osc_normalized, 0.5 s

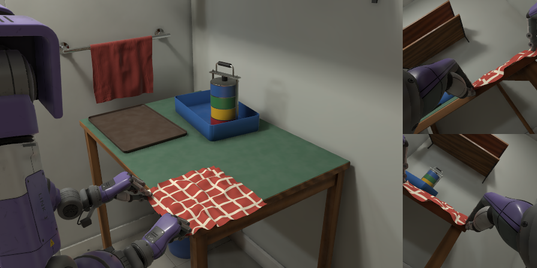R 392 -97 785, 81 14 -57, 56 10 82, 0, tips 12 40 125, 17 49 125, 6 45 63, -10 43 55. L 386 113 784, 81 -15 -57, -56 10 -82, 0, tips 15 -38 126, 17 -51 126, 6 -45 63, -10 -43 56. Base. Camera -24 -825 1461, 49 76 -43, 83 -55 -2

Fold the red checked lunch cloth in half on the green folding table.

[-0.071, -0.015, 0.069, -0.055, 0.331, -0.011, 0.99, 0.000, 0.000, 0.000, 0.000, 0.000, 0.000, 0.000, 0.000, 0.000, 0.000, 0.000, 0.000, -0.066, -0.005, 0.077, 0.066, 0.323, -0.001, 1.00, 0.000, 0.000, 0.000, 0.000, 0.000, 0.000, 0.000, 0.000, 0.000, 0.000, 0.000, 0.000, 0.000, 0.000, 0.000]
